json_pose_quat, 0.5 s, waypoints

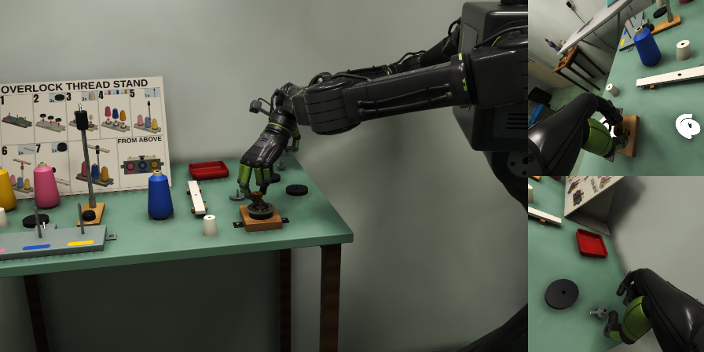R 518 -358 852, 9 -2 -100, 96 -25 9, 17, tips 17 25 107, 18 70 108, 6 44 74, -10 40 66, -22 39 60. L 521 -36 858, 1 0 -100, -55 -84 0, 24, tips 17 -27 125, 24 -66 125, 7 -67 125, -10 -43 56, -22 -42 51. Base. Camera 285 1137 1332, 17 -92 -34, -98 -18 -1
{"right": {"position": [0.518, -0.358, 0.852], "rotation": [0.034, 0.791, 0.611, 0.032], "gripper": 0.017, "thumb": [0.017, 0.025, 0.107], "index": [0.018, 0.070, 0.108], "middle": [0.006, 0.044, 0.074], "ring": [-0.010, 0.040, 0.066], "little": [-0.022, 0.039, 0.060]}, "left": {"position": [0.521, -0.036, 0.858], "rotation": [0.001, -0.958, 0.287, -0.003], "gripper": 0.024, "thumb": [0.017, -0.027, 0.125], "index": [0.024, -0.066, 0.125], "middle": [0.007, -0.067, 0.125], "ring": [-0.010, -0.043, 0.056], "little": [-0.022, -0.042, 0.051]}, "base": [0.000, 0.000, 0.000]}

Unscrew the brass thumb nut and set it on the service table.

{"right": {"gripper": 0.018, "thumb": [0.017, 0.024, 0.106], "index": [0.018, 0.069, 0.107], "middle": [0.006, 0.044, 0.073], "little": [-0.021, 0.039, 0.059]}, "left": {"position": [0.519, -0.036, 0.857], "rotation": [-0.007, -0.673, 0.740, -0.002], "gripper": 0.026, "thumb": [0.015, -0.026, 0.125], "index": [0.024, -0.067, 0.125], "ring": [-0.010, -0.042, 0.059], "little": [-0.021, -0.040, 0.053]}}
